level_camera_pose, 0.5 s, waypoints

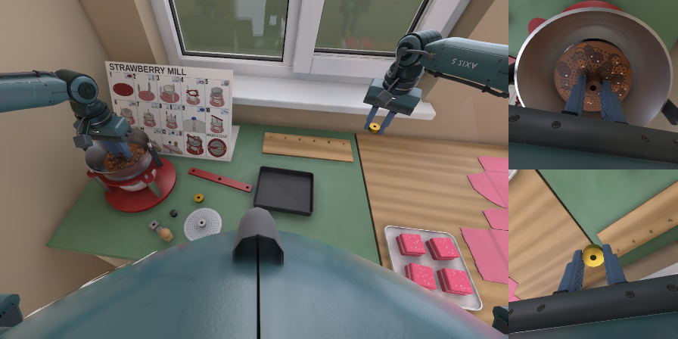R 336 419 471, 1 100 -1, -87 1 49, 27. L -374 472 416, 0 100 0, -99 0 12, 21. Base. Head 1 53. Camera 621, 0 79 61, 100 0 0
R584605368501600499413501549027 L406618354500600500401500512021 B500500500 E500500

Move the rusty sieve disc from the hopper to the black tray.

R584605368501600499413501549021 L412597354500600501401499512016
